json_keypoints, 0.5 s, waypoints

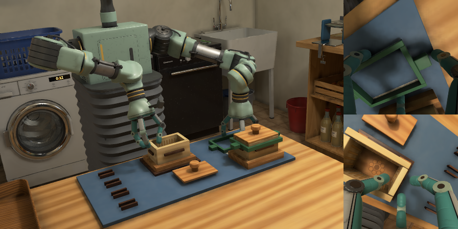R 464 -50 101, 37 4 -93, 2 -100 -4, 40, tips 0 -32 147, 22 15 146, -22 14 146. L 480 314 26, 0 0 -100, 1 100 0, 121, tips 0 68 147, 58 -34 146, -60 -35 147. Base. Camera 1539 -467 622, -85 40 -35, 45 89 -8
{"right": {"points": [420.6, -54.6, 213.0, 464.0, -19.9, 102.5, 465.0, -79.9, 100.3], "thumb": [0.0, -31.8, 146.7], "index": [21.5, 14.5, 146.0], "middle": [-22.0, 14.4, 145.9]}, "left": {"points": [479.6, 314.2, 146.0, 480.0, 384.3, 25.8, 479.3, 243.7, 26.1], "thumb": [0.0, 68.5, 146.8], "index": [58.2, -33.6, 146.5], "middle": [-59.9, -34.7, 146.8]}, "base": [0.0, 0.0, 0.000]}

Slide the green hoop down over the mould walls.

{"right": {"points": [541.1, -171.6, 247.8, 548.3, -85.7, 147.3, 590.3, -187.1, 125.9], "thumb": [0.0, -53.8, 146.8], "index": [46.5, 27.5, 147.0], "middle": [-47.0, 27.4, 146.9]}, "left": {"points": [479.8, 313.8, 146.0, 480.0, 383.0, 25.9, 479.4, 244.4, 26.0], "thumb": [0.0, 62.8, 146.8], "index": [59.6, -33.8, 146.5], "middle": [-60.9, -34.7, 146.8]}, "base": [0.2, 0.0, 0.000]}
